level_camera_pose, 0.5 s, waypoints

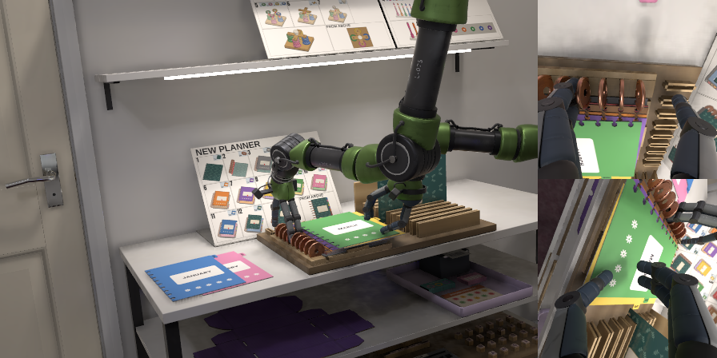R 239 427 1425, -58 74 33, -65 -67 37, 34, tips 0 -29 148, 12 21 147, -12 21 146. L 6 460 1519, 0 100 3, -37 -3 93, 125, tips 0 72 145, 12 -71 147, -12 -68 148. Base. Camera 1295, -2 21 98, 100 8 0
R560607606442574533435433537034t500500500i500500500m500500500 L501615630500600503463497593125t500500500i500500500m500500500 B500500500

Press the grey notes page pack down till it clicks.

R569607601438570535439429535028t500506497 L501614630499600504463496593124m500501500 B500501500
